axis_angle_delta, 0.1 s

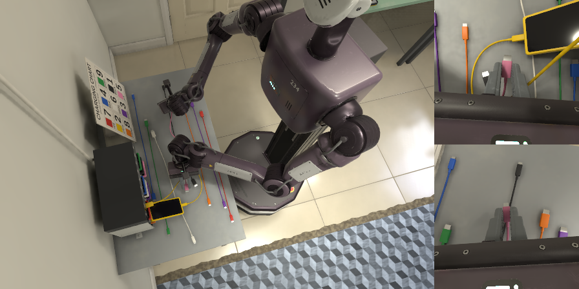R 396 -364 62, 3 -62 -79, -100 -6 1, 10. L 495 17 61, 16 44 -88, 94 -34 0, 14. Base. Camera 566 312 1255, -21 -30 -93, -88 48 4

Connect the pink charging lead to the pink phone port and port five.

right position: -0.5 4.0 0.0; rotation: 0.01 0.01 1.00 9.0; gripper: 0.0
left position: 0.3 0.9 1.3; rotation: -0.12 0.06 -0.99 3.5; gripper: 0.8
base: 0.0 0.0 0.0
